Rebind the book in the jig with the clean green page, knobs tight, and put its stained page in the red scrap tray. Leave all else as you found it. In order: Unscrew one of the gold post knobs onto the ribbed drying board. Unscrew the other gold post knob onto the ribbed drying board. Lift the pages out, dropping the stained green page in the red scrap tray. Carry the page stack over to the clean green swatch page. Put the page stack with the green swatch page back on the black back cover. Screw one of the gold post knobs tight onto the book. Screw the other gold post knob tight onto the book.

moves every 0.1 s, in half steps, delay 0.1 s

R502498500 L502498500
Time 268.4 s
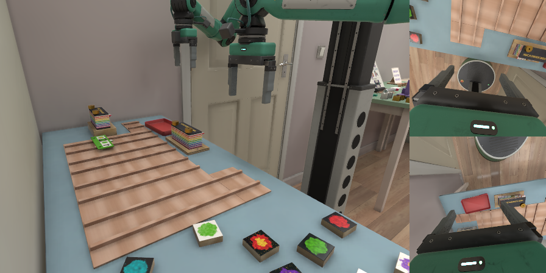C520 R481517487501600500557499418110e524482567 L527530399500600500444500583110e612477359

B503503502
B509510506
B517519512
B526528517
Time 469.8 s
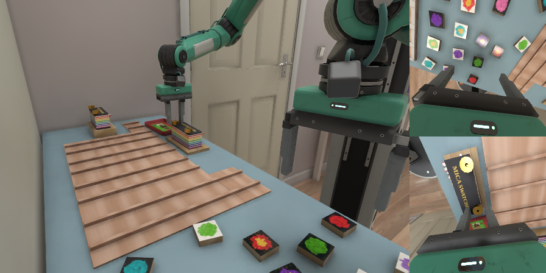C520 R475561447500600501428500431034e519477523 L542545320500600500428500570110e633493297

R503496499500386500500
R503496499500386500500
R503496499500384500500
R503496499501386498500
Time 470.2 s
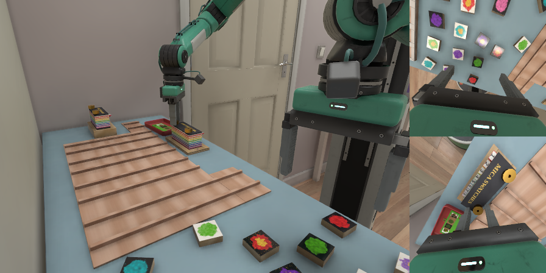C520 R475561447499600500507500400034e506463524 L542545319500600500428500570110e633493297

R502496501501386498500
R504498502500386500500
R504498502500384500500
R503496499500384500500
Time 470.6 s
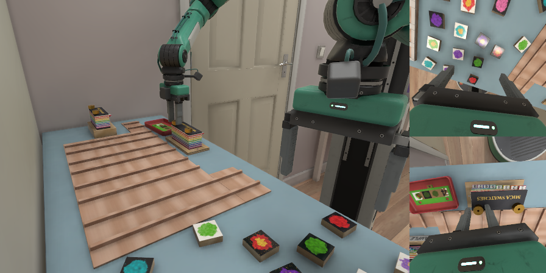C520 R475561447500600500581500441034e498455522 L542545319500600500428500570110e633493297

R503496499500386500500
R503496499502384501500
R504498502502384501500
R504498502500384500500
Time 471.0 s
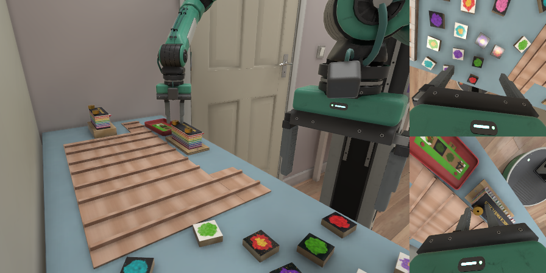C520 R475561447500600500597500523034e494450520 L542545319500600500428500570110e633493297

R502498501500384500500
R503496499502384501500
R504498500502384501500
R502498501500386500500
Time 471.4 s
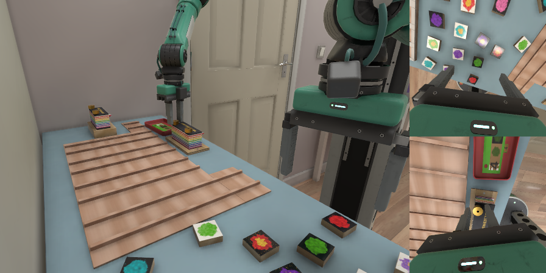C520 R476561447500600500544500590034e491447518 L542545319500600500428500570110e633493297

R502496501500384500500
R502496501500384500500
R504498502502384501500
R502498501502394501500
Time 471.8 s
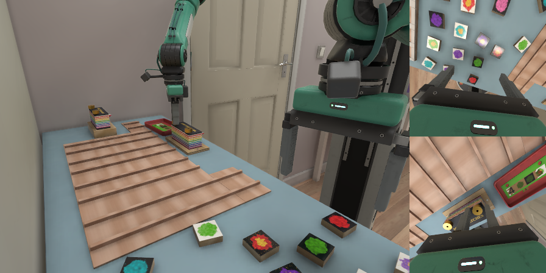C520 R475560447501600500460500592034e489445517 L542545319500600500428500570110e633493297

R503498499500432500500
hold
R504498502500496500500
hold
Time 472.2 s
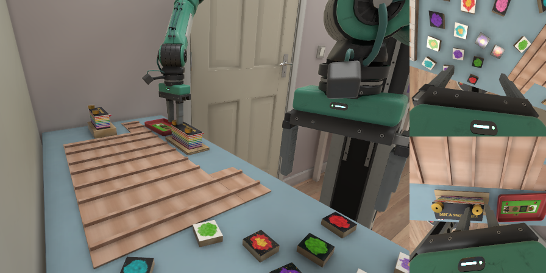C520 R476561447500600500427500568034e489445517 L542545319500600500428500570110e633493297

hold
R503498499500550500486
R503498499500598500500
R502498501500614500500
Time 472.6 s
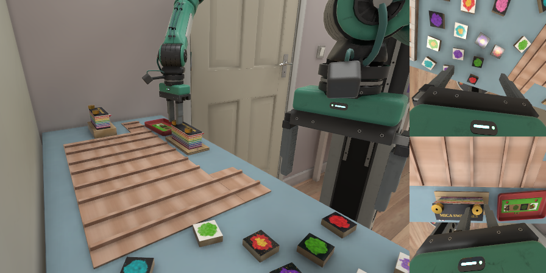C520 R476561447501600500446500584023e489446517 L542545319500600500428500570110e633493297

R502498501499614502500e512514507
R502498501499616502500
R500498500500616500500
R500498500500616500500
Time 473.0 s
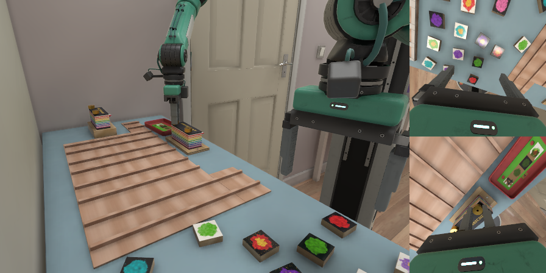C520 R476561447501600500529500596023e491448518 L542545319500600500428500570110e633492297

R502498501499616502500
R502498501499616502500
R502498501499616502500
R500500500499616502500
